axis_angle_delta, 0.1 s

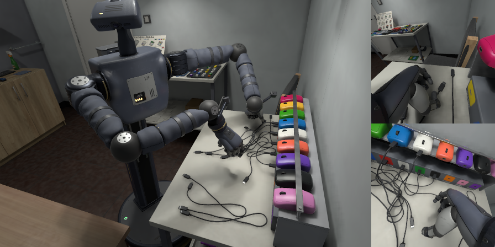R 463 164 91, -31 19 -93, 93 27 -25, 50, tips 15 2 124, 15 91 125, 6 43 74, -10 40 66, -21 39 59. L 353 542 29, 19 42 -89, 88 -47 -3, 10, tips 18 -29 106, 18 -65 107, 6 -43 74, -10 -40 66, -21 -39 59. Base. Camera 947 -410 672, -69 51 -51, 63 77 -8

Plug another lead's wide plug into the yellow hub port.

right position: 0.0 0.0 0.0; gripper: 5.0; thumb: 0.0 0.0 0.0; index: 0.0 0.0 0.0; middle: 0.0 0.0 0.0; ring: 0.0 0.0 0.1; little: 0.0 0.0 0.0
left position: 0.5 0.9 -1.8; rotation: 0.07 0.02 -1.00 0.8; thumb: 0.0 0.1 0.1; index: 0.0 0.0 0.0; middle: 0.0 0.0 0.0; ring: 0.0 0.0 0.0; little: 0.0 0.0 0.0
base: 0.0 0.0 0.0
